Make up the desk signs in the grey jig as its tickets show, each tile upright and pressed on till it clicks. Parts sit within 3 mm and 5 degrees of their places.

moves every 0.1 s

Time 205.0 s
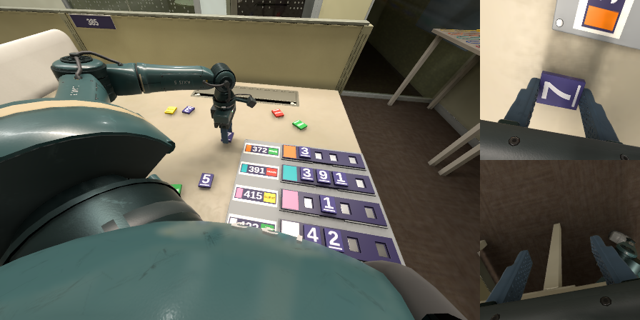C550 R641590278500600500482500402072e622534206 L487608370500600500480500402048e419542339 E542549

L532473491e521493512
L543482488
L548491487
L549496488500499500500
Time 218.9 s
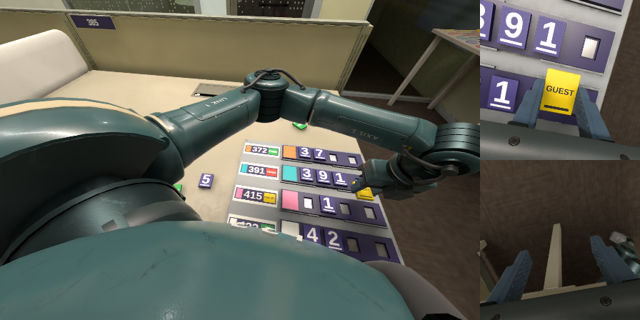C550 R641590278500600500482500402072e622533206 L580600306504597525599500483037e512546329 E542549

L520509473
L512510484
L505507493
L502502498
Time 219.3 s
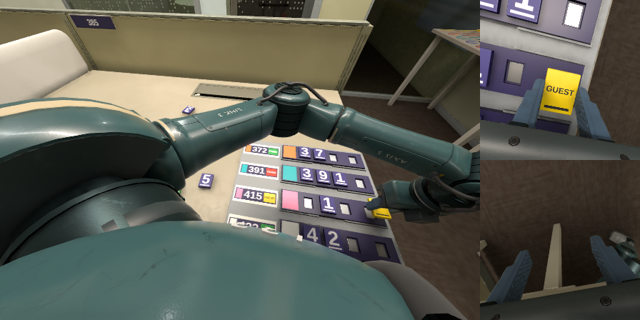C550 R641590278500600500482500402072e622533206 L586603297505597525599500483037e519548322 E542549

hold
hold
L500506502
L500513504
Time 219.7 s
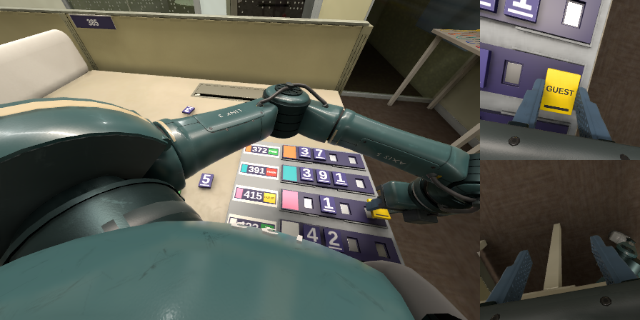C550 R641590278500600500482500402072e622533206 L586605298505597525599500483037e519548322 E542549

L500514503
L500512502
L500508501
L500505501
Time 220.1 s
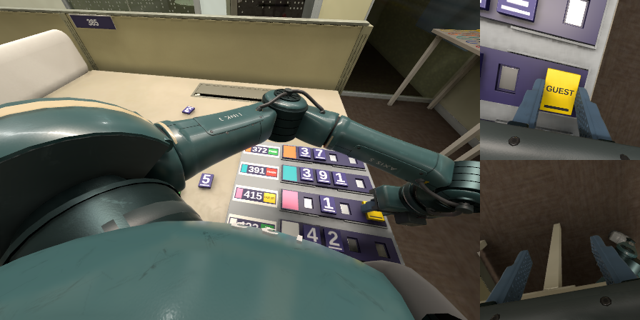C550 R641590278500600500482500402072e622533206 L586610299505597525599500483037e518551322 E542549

L500505500
L499509500
L498516501499500502500
L498524501498500503500
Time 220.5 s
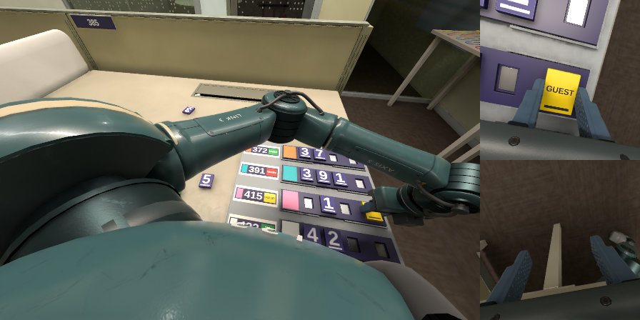C550 R642590278500600500482500402072e622533206 L587611299505597525598499483037e519552322 E542549

L498522501
hold
hold
hold
L499511501499500502500
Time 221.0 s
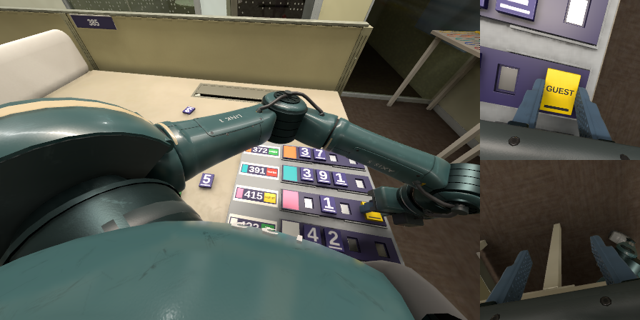C550 R642590278500600500482500402072e622533206 L587611299505596526598499483037e519552322 E542549

L500502500499500501500
L500499500
L500497500
L500497500500501500500
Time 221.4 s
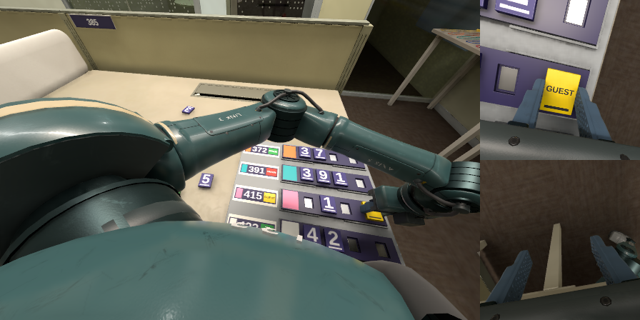C550 R641590278500600500482500402072e622533206 L586610298505597525599499483037e518551322 E542549

hold
hold
hold
L500500500
L500502500500500501510
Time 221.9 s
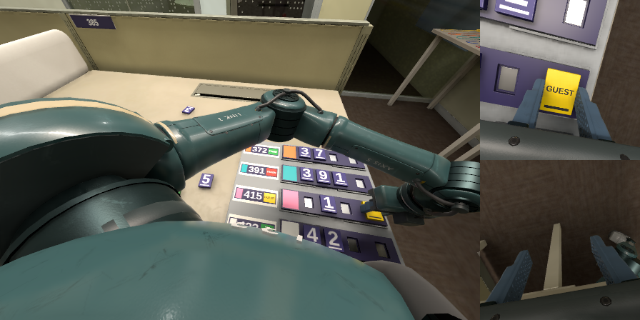C550 R641590278500600500482500402072e622533206 L586610299506597525598499482037e518551323 E542549

hold
hold
hold
L499499500
L499492500
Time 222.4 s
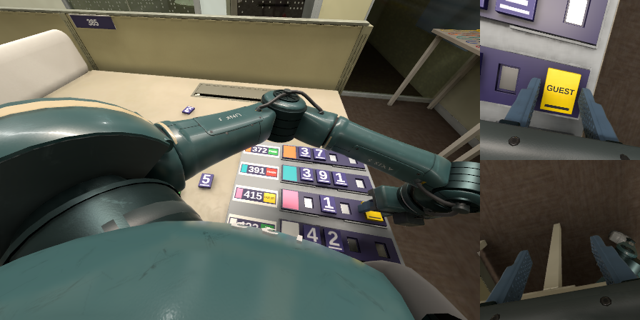C550 R641590278500600500482500402072e622533206 L586610298505597525598499482047e518551322 E542549

L497483502500499500500
L488477510500496501500
L476477520500494501520
L466484529499491501500
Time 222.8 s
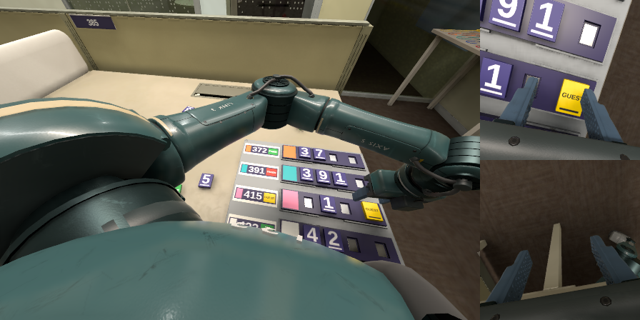C550 R641590278500600500482500402072e622533206 L581602303503597525599500487053e514547328 E542549

L460491534499489501500
L457497536499489502500
L457499536500489502500
L457500535500488502500
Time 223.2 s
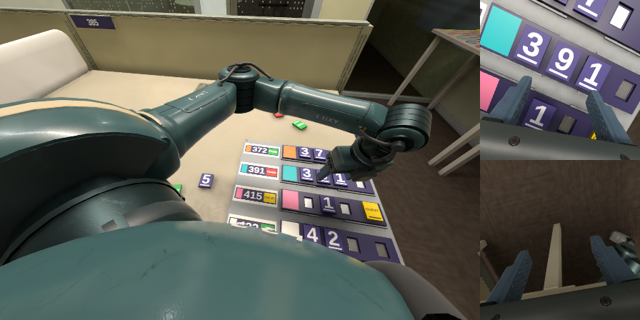C550 R641590278500600500482500402072e622533206 L560599320497597524600502506067e497547340 E542549

L457501535500488502500
L457501536500488502500
L458500536500489502500
L458500536500489502500e458494511
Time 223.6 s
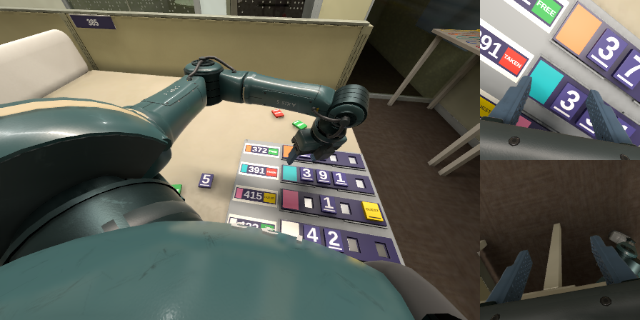C550 R641590278500600500482500402072e622533206 L542599336490597523597504523067e478547348 E542549

L458500536501488502500
L458500535501488502500
L458500535501489502500
L458500536501489502500
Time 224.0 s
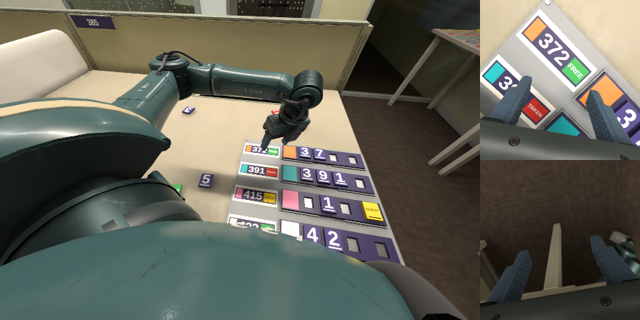C550 R641590278500600500482500402072e622533206 L525599349485596522592506538067e460545350 E542549

L458500536502489502500
L458500536502488502500
L458500536502488502500
L458500536502489502500
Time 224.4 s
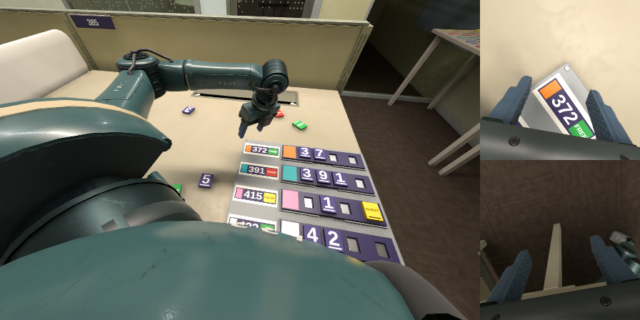C550 R641590278500600500482500402072e622533206 L504599367477595521583507555067e443544349 E542549

L458500535502489502500
L458500535503489502500
L458500536503489502500e478494493
L458500536503489502500
